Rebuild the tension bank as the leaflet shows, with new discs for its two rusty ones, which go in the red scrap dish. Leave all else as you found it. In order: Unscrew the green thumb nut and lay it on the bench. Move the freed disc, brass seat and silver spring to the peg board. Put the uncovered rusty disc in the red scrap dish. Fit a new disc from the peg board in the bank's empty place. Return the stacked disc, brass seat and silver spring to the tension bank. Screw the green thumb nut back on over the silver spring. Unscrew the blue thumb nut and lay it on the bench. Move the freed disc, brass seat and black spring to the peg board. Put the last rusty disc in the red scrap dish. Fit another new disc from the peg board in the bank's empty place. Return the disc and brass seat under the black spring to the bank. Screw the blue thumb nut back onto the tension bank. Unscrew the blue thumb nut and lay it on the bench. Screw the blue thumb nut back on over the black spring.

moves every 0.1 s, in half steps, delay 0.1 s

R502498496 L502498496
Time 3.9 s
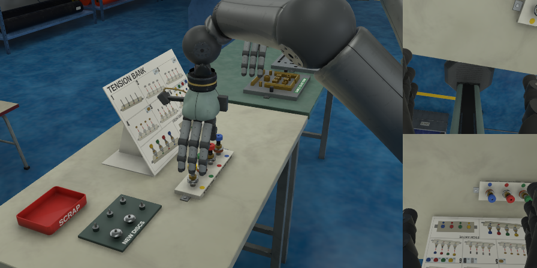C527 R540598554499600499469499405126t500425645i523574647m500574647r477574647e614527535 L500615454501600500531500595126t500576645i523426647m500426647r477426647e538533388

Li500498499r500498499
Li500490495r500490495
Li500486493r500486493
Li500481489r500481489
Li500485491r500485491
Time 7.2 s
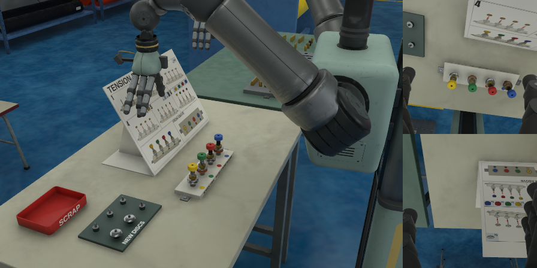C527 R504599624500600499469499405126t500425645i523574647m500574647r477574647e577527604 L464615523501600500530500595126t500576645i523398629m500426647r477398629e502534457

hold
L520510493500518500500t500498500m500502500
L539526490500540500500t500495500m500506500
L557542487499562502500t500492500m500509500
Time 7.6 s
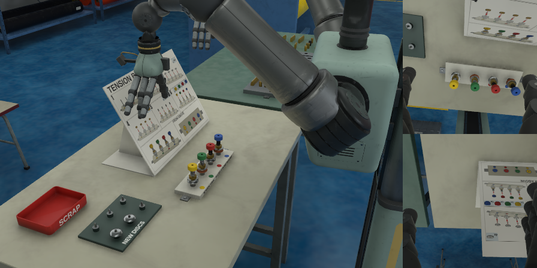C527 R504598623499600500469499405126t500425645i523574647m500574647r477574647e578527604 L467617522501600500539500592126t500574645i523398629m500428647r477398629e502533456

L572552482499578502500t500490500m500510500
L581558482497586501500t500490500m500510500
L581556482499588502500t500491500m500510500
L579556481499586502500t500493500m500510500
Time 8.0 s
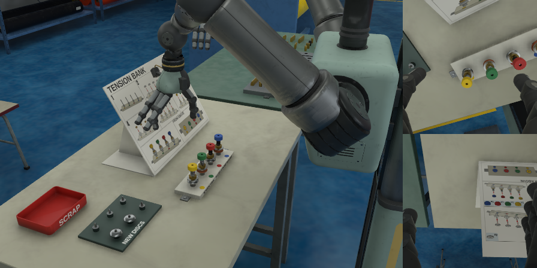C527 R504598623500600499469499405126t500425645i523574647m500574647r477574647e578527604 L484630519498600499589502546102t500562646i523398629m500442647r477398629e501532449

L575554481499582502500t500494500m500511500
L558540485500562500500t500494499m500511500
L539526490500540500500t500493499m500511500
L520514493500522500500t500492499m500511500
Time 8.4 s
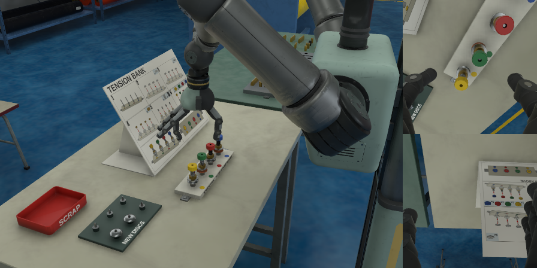C527 R504598623500600499469499405126t500425645i523574647m500574647r477574647e577527604 L496639516496600500600504502084t500555645i523398629m500454647r477398629e501532449

Lt500492500m500511500
Lt500491500m500512500
Lt500491500m500512500
Lt500491500m500507500
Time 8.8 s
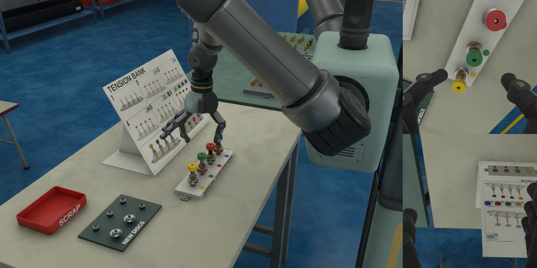C527 R504598623500600499469499405126t500425645i523574647m500574647r477574647e577527604 L498640516496600500600504496062t500547645i523398629m500467647r477398629e501532449

Lt500491500m500505500
L503498497t500490500m500504500
L504498495t500489500
Lt500488500
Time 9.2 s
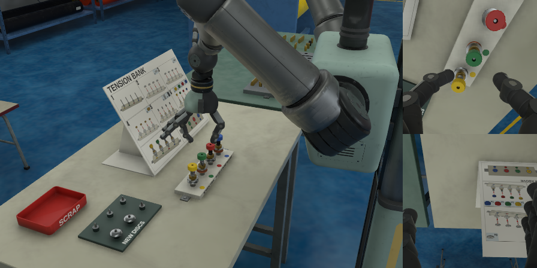C527 R504598623500600499469499405126t500425645i523574647m500574647r477574647e577527604 L498640516496600500600504496042t500535645i523398629m500475647r477398629e501532449

Lt500494499i500501501m500512497r500501501
Lt500499500i500499500m500501500r500499500
Lt500498500m500498500
L503506499t500497500
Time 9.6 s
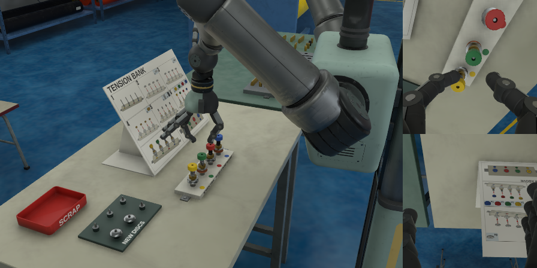C527 R504598623499600499469499405126t500425645i523574647m500574647r477574647e577527604 L498640516496600500600504496033t500529645i523397629m500478646r477397629e501532449

L506522502502498501500
L507536503e490516520
L504544500500498500500
L503544497
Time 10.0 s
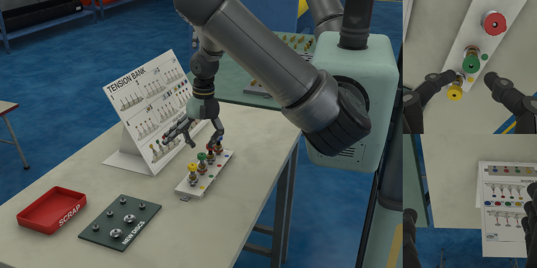C527 R504598623499600499469499405126t500425645i523574647m500574647r477574647e577527604 L499647517496600500600504498033t500526645i523398630m500476646r477398630e499535452

L503540497500496500500
R502498496 L502526496t500497500m500503500
L501510498502502501500t500495500m500505500
Lt500495500
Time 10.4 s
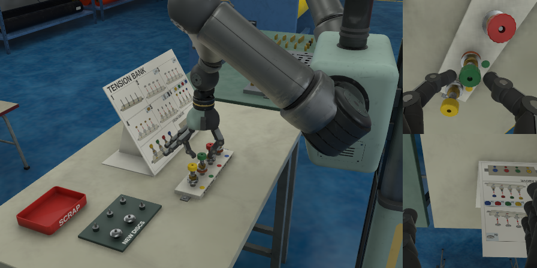C527 R504598623500600499469499405126t500425645i523574647m500574647r477574647e577527604 L499654517496600500600504498028t500524645i523398630m500478646r477398630e497539454

L502498496t500495500m500505500
Lt500495500m500505500
Lt500495500m500501500
Lt500498499m500504498
L501498498500476500500t500496498i500503502m500507497r500503502
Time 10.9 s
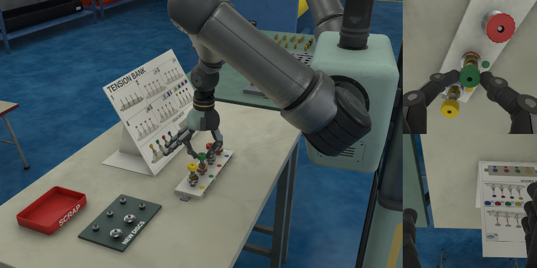C527 R504598623499600499469499405126t500425645i523574647m500574647r477574647e577527604 L499653517496600500600504498021t500520645i523398630m500481647r477398630e497539454

L501500498500430500500i500505504r500505504
L501500498500398500500t500495498i500505504m500507498r500505504
L501498498500388500500i500502502r500502502e487520501
L501498498502388501500
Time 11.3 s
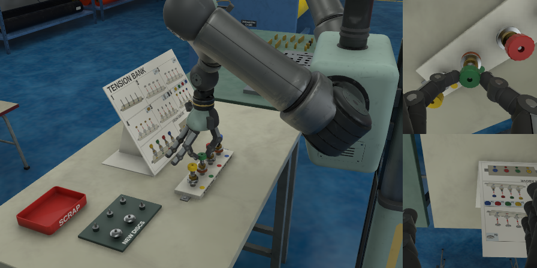C527 R504599623500600499469499405126t500425645i523574647m500574647r477574647e577527604 L499654517497600498586504551020t500520645i523406637m500482646r477406637e495542454

L502498496502388501500i500499499r500499499
L502498496500390500500
L501498498500386500500i500501501r500501501e486522498
L501498498500386500500t500495499i500503502r500503502
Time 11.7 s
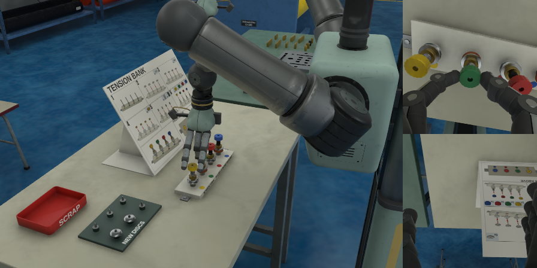C527 R504598623500600499469499405126t500425645i523574647m500574647r477574647e577527604 L499653517500600496507504600020t500520645i523406636m500482646r477406636e491548453

L502498496500386500500
L502498496500388500500i500501500r500501500
L502498496500388500500i500501501r500501501e487522490
L501498498500386500500i500503501r500503501
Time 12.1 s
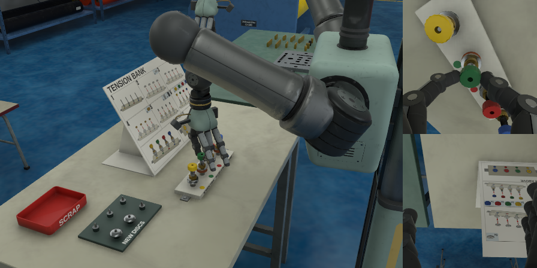C527 R504598623499600499469499405126t500425645i523574647m500574647r477574647e577527604 L499653517503600497437504578020t500520645i523409638m500482646r477409638e488552451

L502498496499388502500
L502498496499386502500i500501500r500501500e489522491
L502498496502386501500i500502501r500502501e499500491
L502498496502386501500e501496492
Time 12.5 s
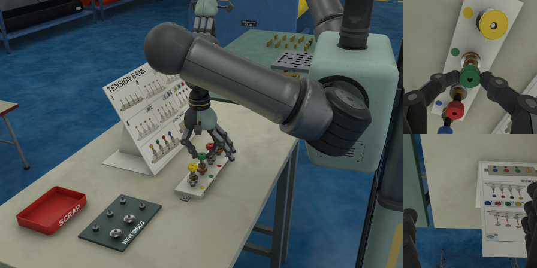C527 R504598623499600499469499405126t500425645i523574647m500574647r477574647e578527604 L499653517503600499400503503020t500520645i523412639m500482646r477412639e485557449

L503498497500388500500
L503500497500390500500e492516492
L502498496500388500500e502496496
L503498497502388501500e502496496
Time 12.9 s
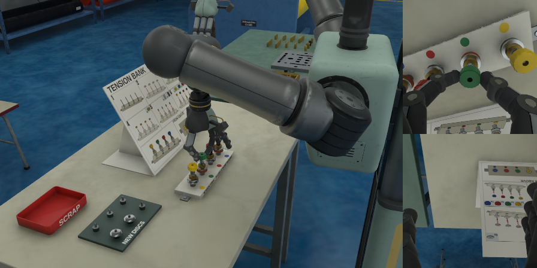C527 R504599623500600499469499405126t500425645i523574647m500574647r477574647e577527604 L499653517502600502440503420020t500520645i523414641m500482646r477414641e485557447

L503498497502386501500
L503498497501388498500e500498500
L503498497501386498500e504490506
L503498499500404500500t500498499m500503499
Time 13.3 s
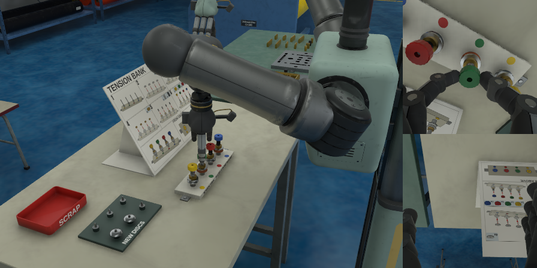C527 R504598623500600500469499405126t500425645i523574647m500574647r477574647e578527604 L499653516500600503522503403020t500520645i523414641m500482646r477414641e485556446

L503500497500430500500t500501500m500501500
L501498498502482501500m500499500
L501498498502554501500t500501500e505490498
L502500496500598500500t500501500m500499500
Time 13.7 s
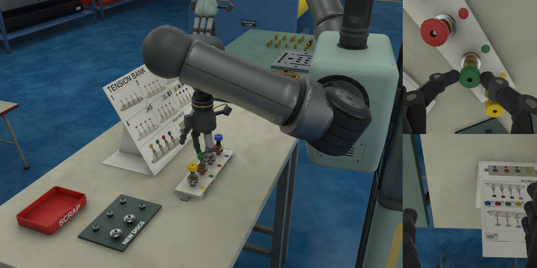C527 R504599623500600499469499405126t500425645i523574647m500574647r477574647e578527604 L499653517499600503532503405023t500521645i523414641m500480647r477414641e485557446

L501498498500612500500t500502500m500499500
L501498498500614500500t500506500i500499499m500495500r500499499e509482504
L501498498500612500500i500492495r500492495
L501498498500612500500t500503500i500488492m500497500r500488492
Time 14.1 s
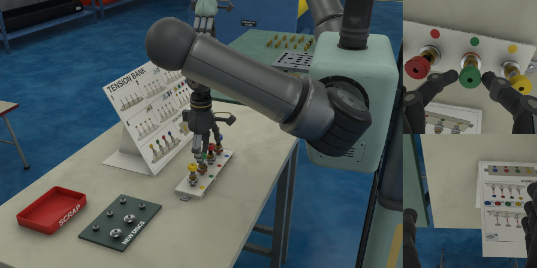C527 R504598623500600499469499405126t500425645i523574647m500574647r477574647e577527604 L499653517502600503450503413031t500526645i523412639m500476647r477412639e487553447

L501498498500614500500i500488492r500488492e512478512
L501498498500612500500i500492494r500492494
L501500498500612500500i500495496r500495496
L502500496500610500500e515478517
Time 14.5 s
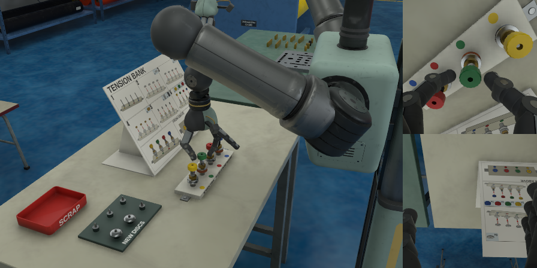C527 R504598623499600499469499405126t500425645i523574647m500574647r477574647e577527604 L499653517504600500402504481033t500527645i523399631m500475647r477399631e490548449

L501498498500614500500
L501498498500612500500
L501498498500610500500e520476519
L501498498500614500500
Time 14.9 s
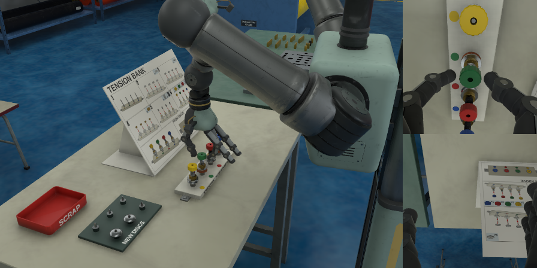C527 R504599623500600499469499405126t500425645i523574647m500574647r477574647e577527604 L499653517503600497421504562033t500527645i523398629m500475647r477398629e494543453

L503498497500612500500
L503500497500614500500e523476518
L502500496500612500500
L501498498500614500500
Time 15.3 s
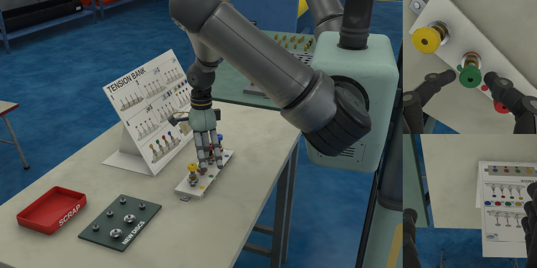C527 R504598623500600499469499405126t500425645i523574647m500574647r477574647e577527604 L499653516500600496495504600033t500527645i523398629m500475647r477398629e499537457

L501498498500612500500e525476513
L502498496501612498500
L503498497501612498500
L502498496500612500500e522480509
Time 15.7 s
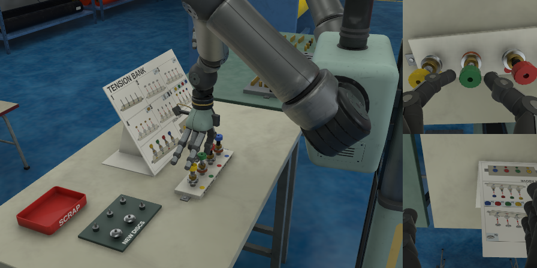C527 R504599623500600499469499405126t500425645i523574647m500574647r477574647e577527604 L499653516498600497564503577033t500527645i523398629m500475647r477398629e503533459

L500498496500614500500
L501498498500612500500t500496500m500504500
L501500498500612500500t500494500m500505500e522482509
L502498496500588500500t500494500m500505500
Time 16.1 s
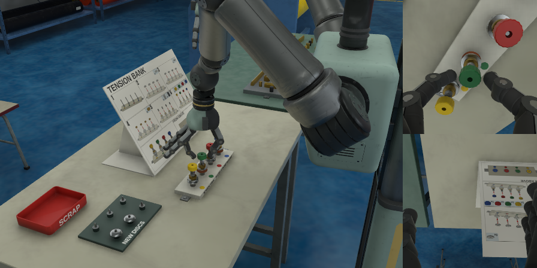C527 R504598623500600499469499405126t500425645i523574647m500574647r477574647e577527604 L499653517497600500599503490028t500524645i523398629m500478647r477398629e509528461

L503498497500540500500t500494500m500505500
Lt500494500m500505500
Lt500498499m500502499
Lt500496498i500501501m500507497r500501501
L501498498502474501500i500504504m500508497r500504504
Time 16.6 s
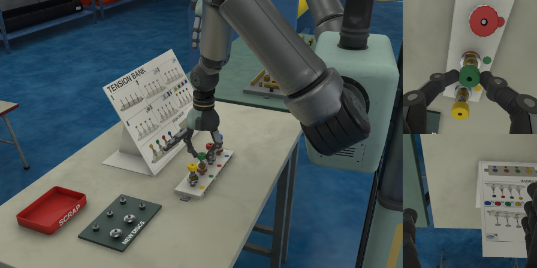C527 R504598623500600499469499405126t500425645i523574647m500574647r477574647e577527604 L499653516497600501596503473022t500520645i523398629m500480647r477398629e510527461

L501498498502426501500t500495498i500506505r500506505
L501498498500394500500i500506505r500506505
L501498498500382500500i500505504r500505504e477520497
L501498498502380501500i500504503r500504503
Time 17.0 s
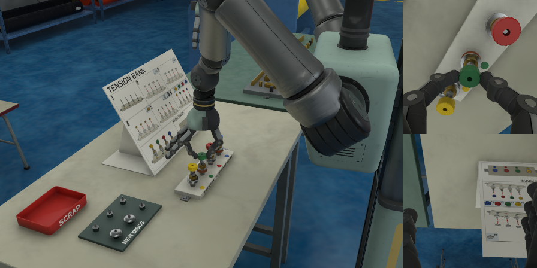C527 R504598623499600499469499405126t500425645i523574647m500574647r477574647e577527604 L499653517497600499595503530021t500520645i523404635m500481646r477404635e506530460

L501498498502382501500
L501498498500384500500e476522494
L501498498500380500500i500502501r500502501
L501498498500382500500
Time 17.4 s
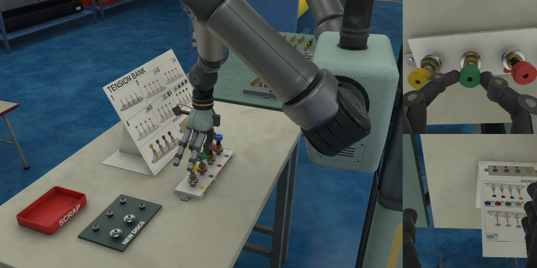C527 R504598623499600499469499405126t500425645i523574647m500574647r477574647e577527604 L499653517499600497535503594021t500520645i523407637m500481646r477407637e501535458

L501498498500382500500i500503502r500503502e475526487
L502498496500384500500i500504502r500504502
L502498496499382502500
L502498496499384502500e478524486
